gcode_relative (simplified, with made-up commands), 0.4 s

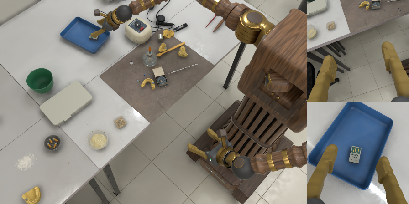R 359 -842 90, 34 -62 -70, -88 -48 0, 70. L 491 -84 208, -11 -81 -57, -99 14 0, 80. Camera 912 74 1272, -34 -33 -88, -70 71 1

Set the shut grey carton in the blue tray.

T1 G91 G1 X-10.7 Y20.1 Z22.8
